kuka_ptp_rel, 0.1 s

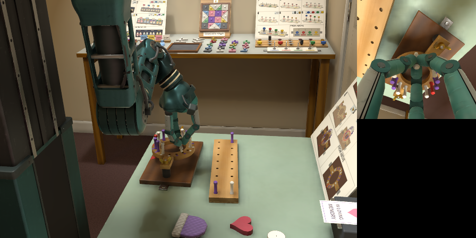R joints -94 3 104 -42 -103 -99, 131 315 111, 1 1 -100, -100 -4 -1, 1, tips 0 -8 152, 7 4 153, -8 5 152. Torso joints 805. Base. Camera 336 -643 595, -19 90 -40, 98 19 -5

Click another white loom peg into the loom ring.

PTP_REL {A1 -1.58, A2 0.95, A3 -1.61, A4 -0.03, A5 -0.91, A6 2.08}
GRIP(18.0)
